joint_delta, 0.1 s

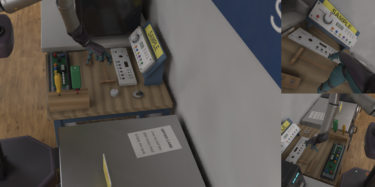R joints 13 68 30 104 46 -43 -46, 561 64 67, 1 -2 -100, 97 -24 2, 96, tips 15 -11 123, 24 105 125, 6 105 125, -9 40 66, -21 39 60. Torso joints 884. Base. Camera 297 -1507 1209, 24 72 -65, 96 -27 5

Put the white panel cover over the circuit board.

R479519480409531574431500t499500500i500500500m500500500l500500500 B500500500
